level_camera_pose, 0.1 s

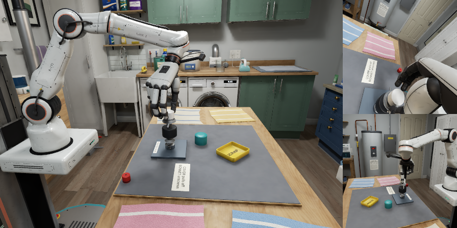R -21 284 782, 1 100 1, -52 1 -85, 53, tips 21 30 177, 34 104 178, 8 104 178, -14 57 94, -30 55 85. Camera 1331, -1 35 94, 100 3 0
R495571445501600501448501415053t500500500i500500500m500500500r500500500l500500500

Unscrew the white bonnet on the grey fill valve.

R495572446499600501430500429053
